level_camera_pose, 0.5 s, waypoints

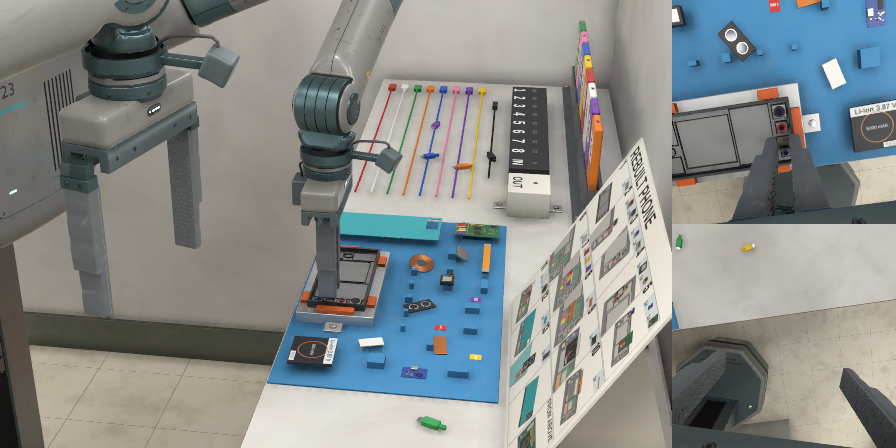R -174 454 846, 0 100 0, -43 0 -90, 128. L -15 719 1283, 0 100 0, -17 0 -99, 14. Base. Camera 768, 0 44 90, 100 1 0
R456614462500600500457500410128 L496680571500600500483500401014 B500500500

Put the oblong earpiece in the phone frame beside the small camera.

L496680571500600500484500401008
